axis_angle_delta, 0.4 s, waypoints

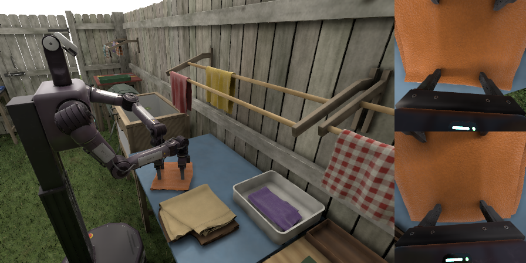R 553 -141 26, 0 -1 -100, 49 87 -1, 90. L 432 -74 26, 0 0 -100, -49 -87 0, 90. Base. Camera 150 -1094 811, 42 79 -44, 88 -47 -1

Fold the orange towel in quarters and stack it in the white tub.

right position: 0.0 0.0 -0.9; rotation: 0.66 0.59 -0.46 0.3
left position: 0.0 0.0 -0.9; rotation: 0.15 -0.98 0.10 0.5
base: 0.0 0.0 0.0
